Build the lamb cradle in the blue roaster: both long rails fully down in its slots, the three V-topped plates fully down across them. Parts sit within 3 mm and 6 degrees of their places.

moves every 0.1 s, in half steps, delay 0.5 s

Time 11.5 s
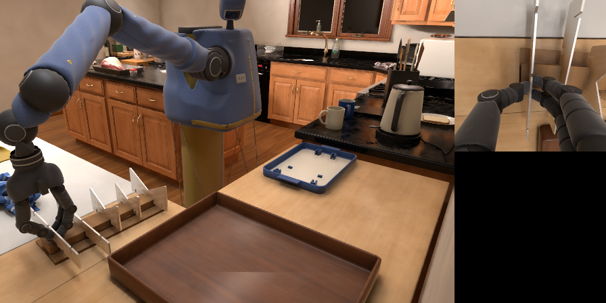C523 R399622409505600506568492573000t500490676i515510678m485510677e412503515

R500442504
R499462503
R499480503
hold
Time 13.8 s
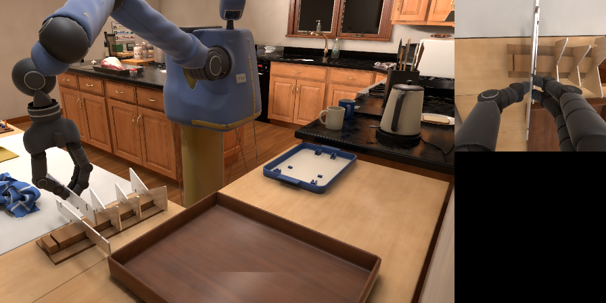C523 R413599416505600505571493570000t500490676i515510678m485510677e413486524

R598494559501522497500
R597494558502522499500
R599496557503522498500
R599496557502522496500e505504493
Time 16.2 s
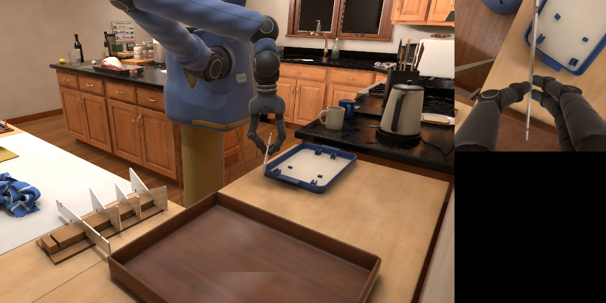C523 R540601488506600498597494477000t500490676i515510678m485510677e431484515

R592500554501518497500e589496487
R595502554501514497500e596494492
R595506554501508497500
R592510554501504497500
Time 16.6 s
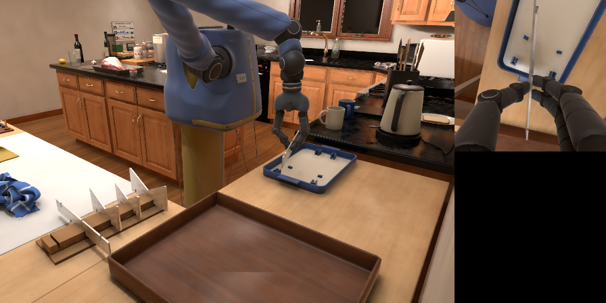C523 R561602500506600497592494461000t500490676i515510678m485510677e452476513

R576518545e576524484
R554526531e550558463
R528530514e525558463
R507526505
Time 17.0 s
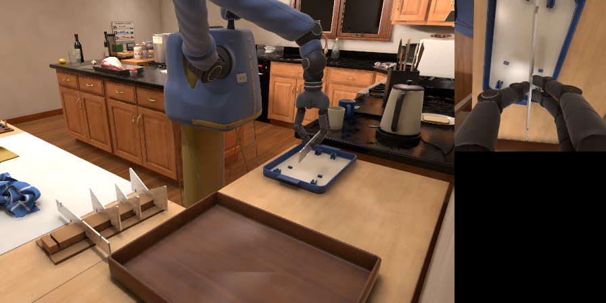C523 R582604511505600496587493450000t500490676i515510678m485510677e474472511

R500512504
hold
hold
hold
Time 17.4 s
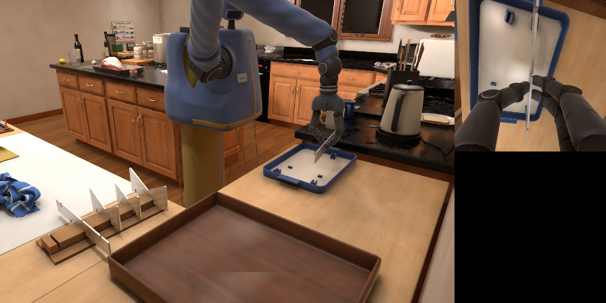C523 R597609520506600496586493449000t500490676i515510678m485510677e492476509

hold
R498496501
R498496501
R497496499
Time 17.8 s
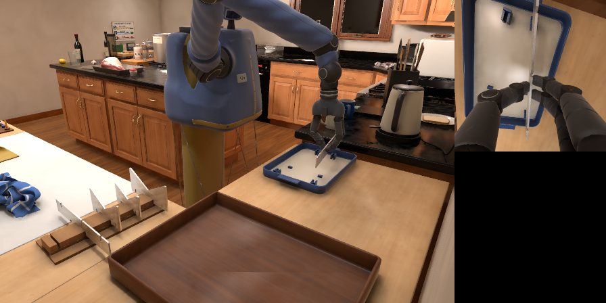C523 R597613520506600496586492449000t500490676i515510678m485510677e494479507

hold
hold
hold
hold
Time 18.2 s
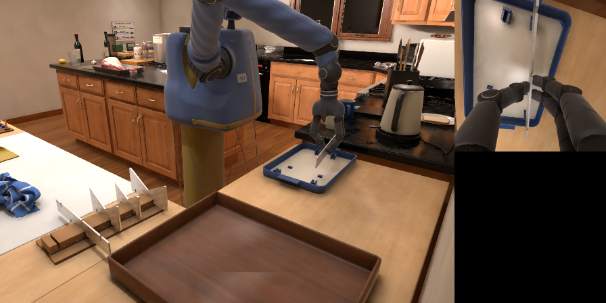C523 R597613520507600496586492449000t500490676i515510678m485510677e494479507

hold
hold
hold
hold
R500494504
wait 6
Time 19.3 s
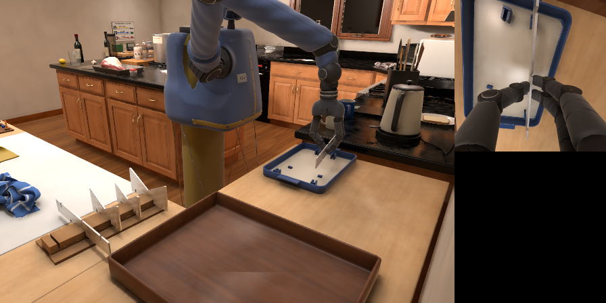C523 R597613519507600496586492449000t500490676i515510678m485510677e493480507

R498496501
R499496498
R496498493502502499500
R494500490
R493506488
R496510489501500497500
R496518493
R497524495
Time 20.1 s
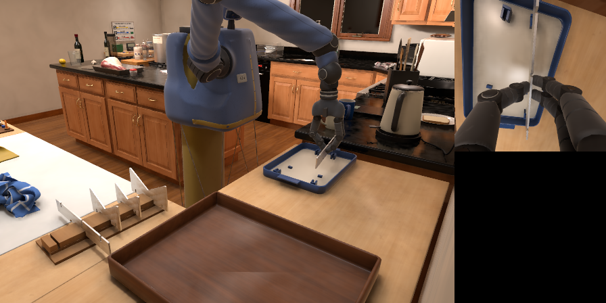C523 R597613519507600496586492449000t500490676i515510678m485510677e493480507

R499522498
R499514503
R499512503
R499512503
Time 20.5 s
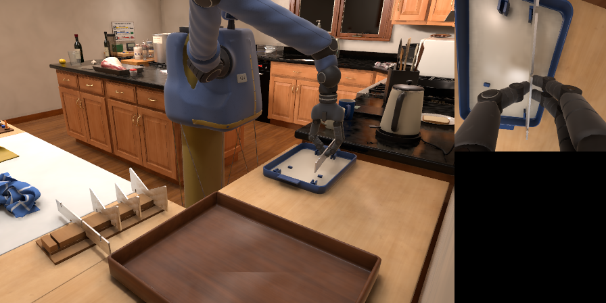C523 R595616515508600497585492449000t500490676i515510678m485510677e491482505

R499514503
R499514503
R499512503
R500512504
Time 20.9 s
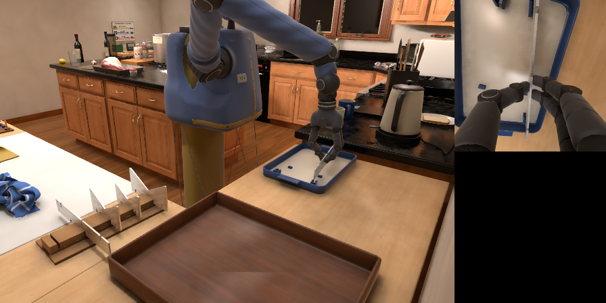C523 R595621515508600497585492449000t500490676i515510678m485510677e492485504

R500508504
R500504504
R500500504
hold
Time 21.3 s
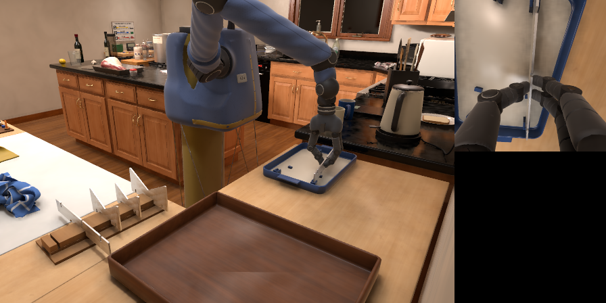C523 R595625515508600497585492449000t500490676i515510678m485510677e493486503

hold
hold
hold
hold
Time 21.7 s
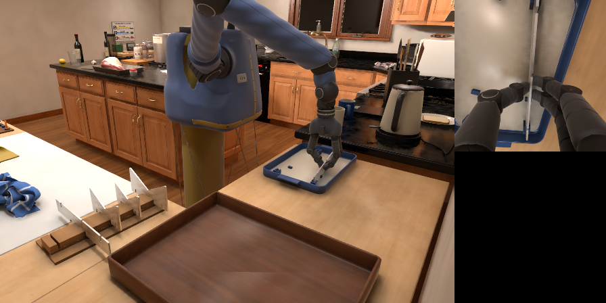C523 R595628515508600497585492449000t500490676i515510678m485510677e494488502

R499498503t500514494i500488495m500489496
Rt500501500i500499500m500499500
Rt500499500i500501500m500501500
Rt500498500i500502500m500502500
Rt500497499i500503499m500503499
Rt500495500i500505500m500505500
Rt500495500
hold
R499488503t500493500i500507500m500507500
R499474503i500506500
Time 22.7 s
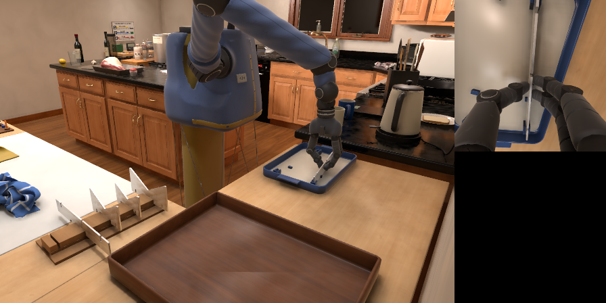C523 R595628515508600497585492449002t500487677i515512678m485512678e494488502

R496456500e479492503
R485438497
R460436486
R430448470500496500500
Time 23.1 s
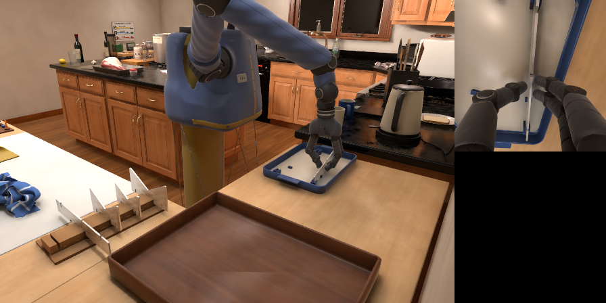C523 R595628515508600497585492449012t500482676i515517678m485516678e494488502

R408464460501492502500
R401476455499486503500
R401484455499480503500e389532498
R401486455498478501500e390542500
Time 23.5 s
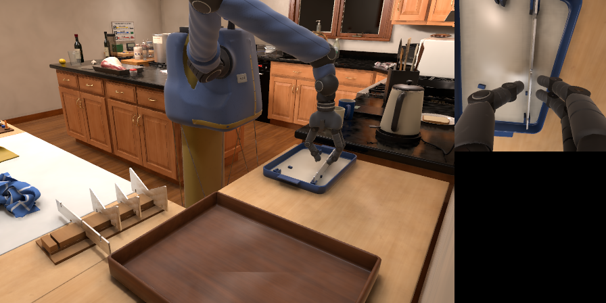C523 R594620514508600497585492449023t500476676i515522678m485522678e489485503

R400488453498476501500e392546504
R398488454499476503500e396548506
R398488454498476504500e399556509
R398488454498476504500
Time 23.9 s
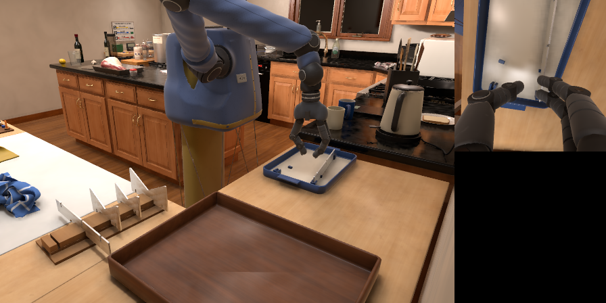C523 R576611506509600498588492454024t500476676i515522678m485523678e467486504

R404488456498476504500
R412488458498478504500
R419490463498480504500
R433492471498484504500
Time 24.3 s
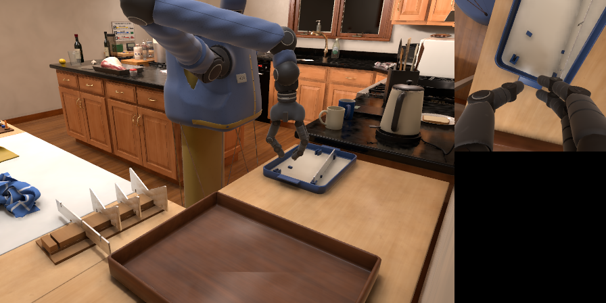C523 R554609495509600500595491470024t500476676i515522678m485523678e441496504

R445494476498488504500e467520514
R451494479498490505500e474488519
R452490481498490504500e476478523
R449492478499488503500e471478526
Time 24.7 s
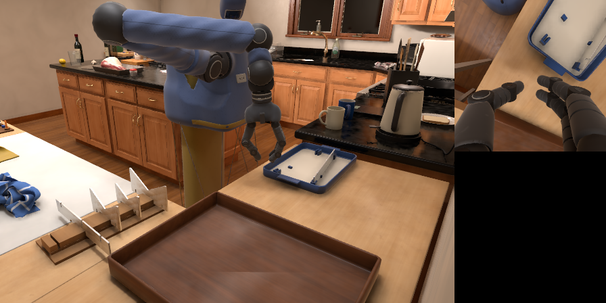C523 R533607485510600501599491487024t500476676i515522678m485523678e420511507

R442492475499486503500e473458534
R440492474498486501500e475440542
R434490473498484501500e478420551
R420490467500482500500e482412558
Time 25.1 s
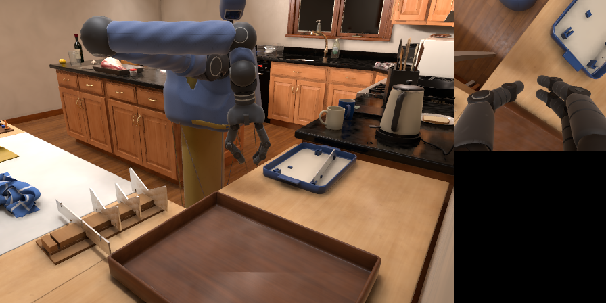C523 R521606479509600501600491498024t500476676i515522678m485523678e410517511

R407490461500478500500e479436553
R401488455498476501500e474464543
R398492454498476501500e477474536
R398494454498476501500
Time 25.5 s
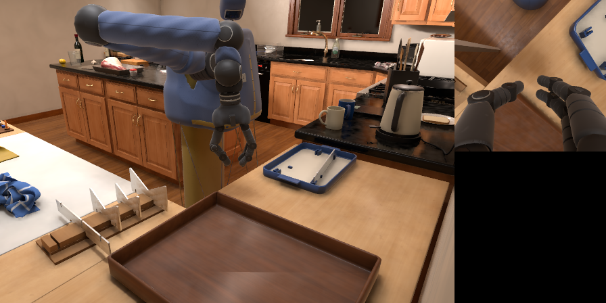C523 R509605474508600502599492508024t500476676i515522678m485523678e404508518

R398492454498476501500
R399492456498476501500
R399494456498476501500
R401494455498476501500
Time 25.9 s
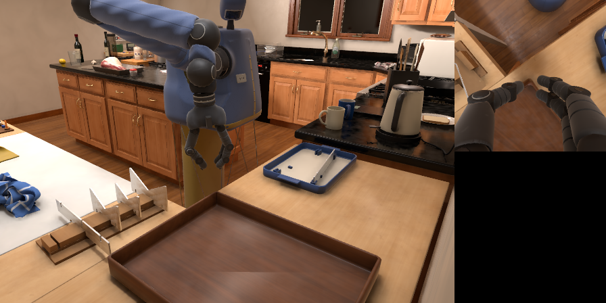C523 R490604465508600503597492524024t500476676i515522678m485523678e399494530

R399496456497476502500
R399496456497476502500
R399496456498476501500
R398496454499478503500
